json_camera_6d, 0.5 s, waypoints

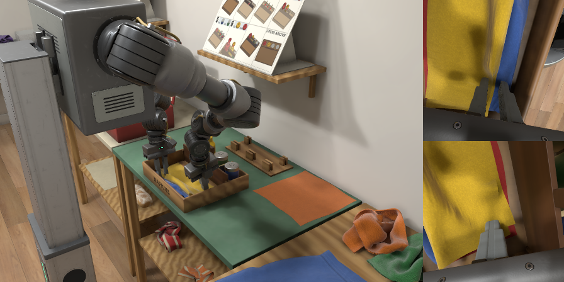R -23 161 1529, 11 75 65, 82 -44 37, 0. L -184 118 1619, 10 93 34, -84 26 -47, 18. Base. Camera 842, -3 -90 -44
{"right": {"position": [-0.023, 0.161, 1.529], "rotation": [-0.562, -0.491, 0.666, 0.819, -0.441, 0.366], "gripper": 0.000}, "left": {"position": [-0.184, 0.118, 1.619], "rotation": [0.530, 0.240, -0.813, -0.842, 0.263, -0.471], "gripper": 0.018}, "base": [0.000, 0.000, 0.000]}

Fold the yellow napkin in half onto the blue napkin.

{"right": {"position": [-0.023, 0.161, 1.529], "rotation": [-0.562, -0.491, 0.666, 0.819, -0.441, 0.366], "gripper": 0.000}, "left": {"position": [-0.179, 0.107, 1.617], "rotation": [0.530, 0.240, -0.813, -0.842, 0.263, -0.471], "gripper": 0.018}, "base": [0.000, 0.000, 0.001]}
